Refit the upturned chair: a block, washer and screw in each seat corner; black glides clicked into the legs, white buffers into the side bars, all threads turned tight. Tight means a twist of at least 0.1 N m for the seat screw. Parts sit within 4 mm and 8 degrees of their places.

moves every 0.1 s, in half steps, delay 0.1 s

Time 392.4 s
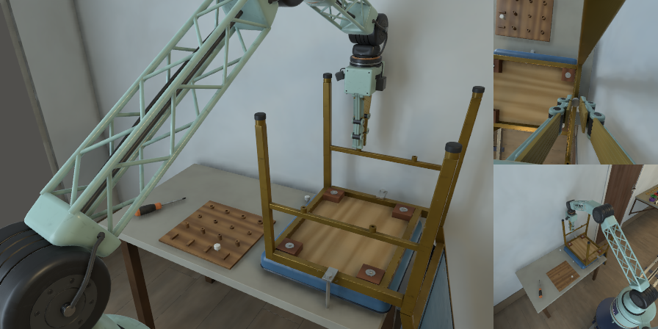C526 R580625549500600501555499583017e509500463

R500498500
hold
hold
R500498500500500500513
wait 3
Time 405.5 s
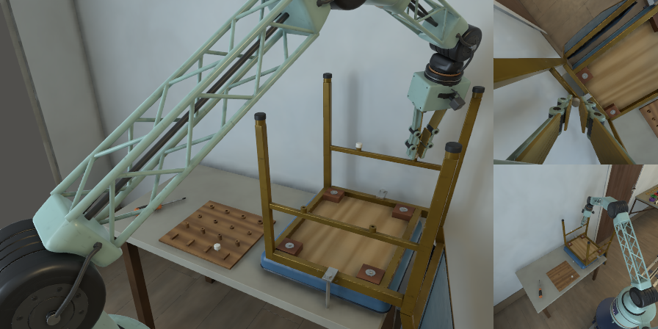C526 R616625524495597524402500480017e532500439

R500498500
hold
hold
R500498500500500500513
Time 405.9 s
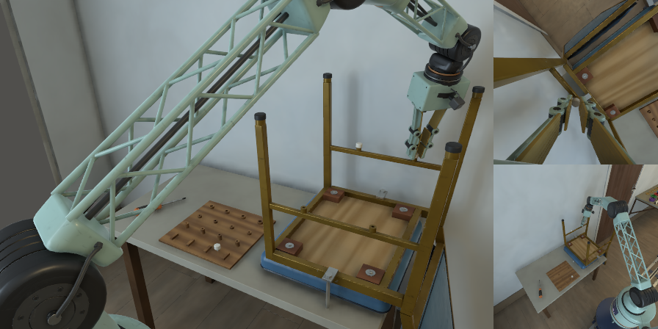C526 R616625524495597524402500480017e531500439

hold
hold
hold
hold
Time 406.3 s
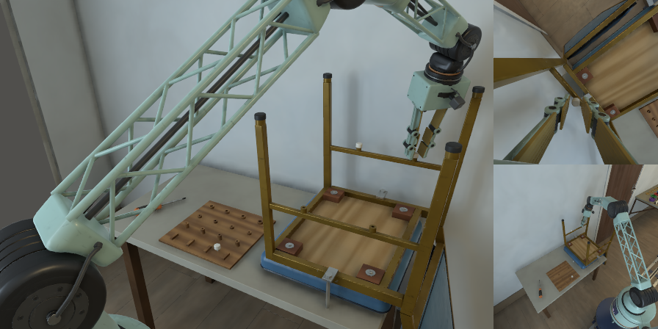C526 R616624524495597524402500480031e532500439

hold
R500482500
R497466500
R479460498499496499500
R455470498497490497500
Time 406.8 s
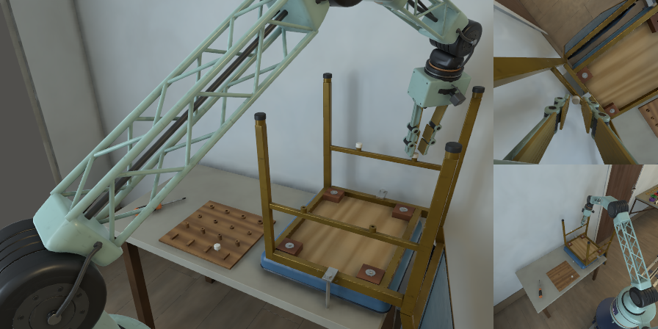C526 R616621524495597524402500480031e531498439

R422486498496484496500
R398502496493478495500
R384512495492474494500
R380510494490474495500
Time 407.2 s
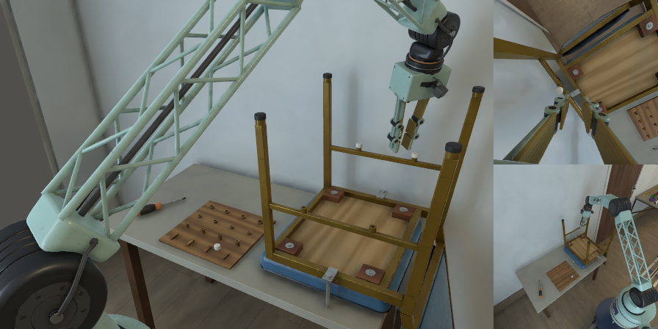C526 R603617524496597522404502472031e520486438

R377510494490474495500
R378512495489472497500
R377512496490474498500
R380514497489474500500
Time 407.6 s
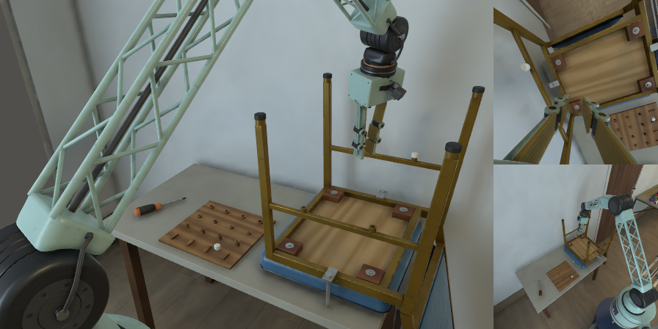C526 R574620522498599515413506451031e504474439

R380518494489474500500
R383526497490474498500
R385538497489474497500
R391548497487476498500
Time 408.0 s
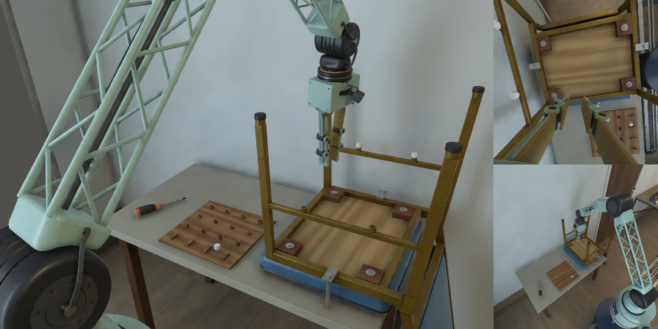C526 R547625521500600509425506434031e490467442

R398564499486478497500
R408578498486480494500
R422590501488482492500
R435600500489486491500
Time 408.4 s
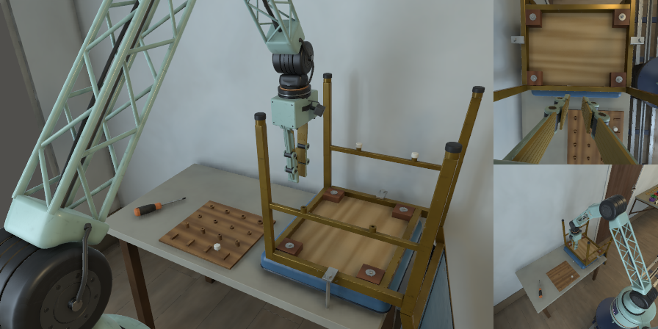C526 R527636521503600501436503423031e479468452

R450610499488490490500
R465612503489492488500
R479612503489494488500
R489604502492496488500
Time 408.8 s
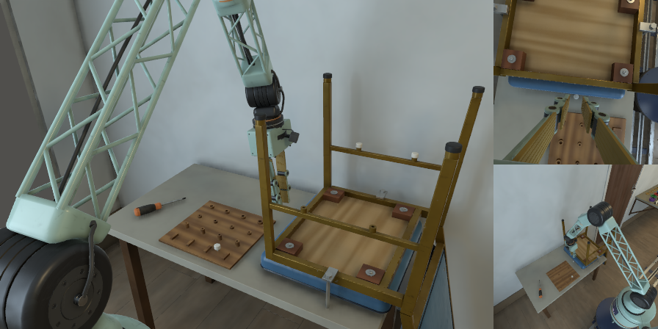C526 R514662521513599491445500417031e474480468

R494580503496498490500
R497550500499500493500
R500522500
hold
